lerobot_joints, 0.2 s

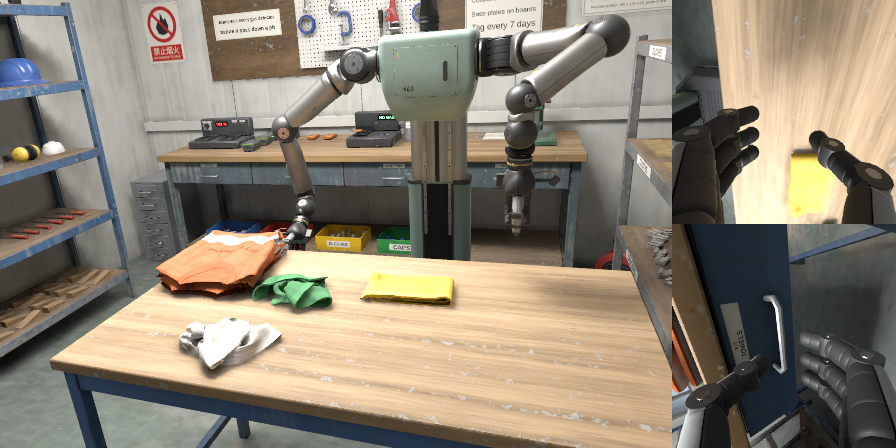R joints 10 60 -118 73 73 -17 -95, 272 -481 727, 83 0 -56, -56 1 -83, 30, tips 0 -23 144, 23 24 146, 0 24 146, -23 24 146. L joints 104 49 -126 108 -63 2 -33, 488 288 974, 0 -1 -100, 100 0 0, 51, tips 0 35 145, 23 -33 147, 0 -33 147, -23 -33 147. Torso joints 851. Base. Camera 1811 299 1449, -88 -34 -33, -33 94 -8
{"right_j1.pos": 10.1, "right_j2.pos": 59.8, "right_j3.pos": -118.4, "right_j4.pos": 73.3, "right_j5.pos": 73.1, "right_j6.pos": -16.6, "right_j7.pos": -95.4, "right_grip.pos": 23, "right_thumb_x.pos": 0.0, "right_thumb_y.pos": -23.1, "right_thumb_z.pos": 143.9, "right_index_x.pos": 23.0, "right_index_y.pos": 24.2, "right_index_z.pos": 146.1, "right_middle_x.pos": 0.0, "right_middle_y.pos": 24.2, "right_middle_z.pos": 146.4, "right_ring_x.pos": -23.0, "right_ring_y.pos": 24.3, "right_ring_z.pos": 146.2, "left_j1.pos": 104.1, "left_j2.pos": 48.6, "left_j3.pos": -125.5, "left_j4.pos": 107.5, "left_j5.pos": -63.3, "left_j6.pos": 1.9, "left_j7.pos": -33.4, "left_grip.pos": 40, "left_thumb_x.pos": 0.0, "left_thumb_y.pos": 35.1, "left_thumb_z.pos": 145.0, "left_index_x.pos": 23.0, "left_index_y.pos": -33.1, "left_index_z.pos": 146.5, "left_middle_x.pos": 0.0, "left_middle_y.pos": -33.1, "left_middle_z.pos": 146.6, "left_ring_x.pos": -23.0, "left_ring_y.pos": -33.1, "left_ring_z.pos": 146.7, "t1.pos": 851.1, "forward.pos": 0.0, "left.pos": 0.0, "turn_left.pos": 0.0}

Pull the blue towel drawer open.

{"right_j1.pos": 9.5, "right_j2.pos": 58.3, "right_j3.pos": -114.5, "right_j4.pos": 70.6, "right_j5.pos": 69.5, "right_j6.pos": -15.5, "right_j7.pos": -94.3, "right_grip.pos": 22, "right_thumb_x.pos": 0.0, "right_thumb_y.pos": -21.1, "right_thumb_z.pos": 143.9, "right_index_x.pos": 23.0, "right_index_y.pos": 23.6, "right_index_z.pos": 146.2, "right_middle_x.pos": 0.0, "right_middle_y.pos": 22.6, "right_middle_z.pos": 146.4, "right_ring_x.pos": -23.0, "right_ring_y.pos": 23.6, "right_ring_z.pos": 146.3, "left_j1.pos": 103.9, "left_j2.pos": 48.5, "left_j3.pos": -125.6, "left_j4.pos": 107.5, "left_j5.pos": -63.1, "left_j6.pos": 1.8, "left_j7.pos": -33.4, "left_grip.pos": 40, "left_thumb_x.pos": 0.0, "left_thumb_y.pos": 35.0, "left_thumb_z.pos": 144.9, "left_index_x.pos": 23.0, "left_index_y.pos": -32.7, "left_index_z.pos": 146.5, "left_middle_x.pos": 0.0, "left_middle_y.pos": -32.7, "left_middle_z.pos": 146.6, "left_ring_x.pos": -23.0, "left_ring_y.pos": -32.7, "left_ring_z.pos": 146.6, "t1.pos": 852.9, "forward.pos": 0.2, "left.pos": -0.1, "turn_left.pos": 0.0}
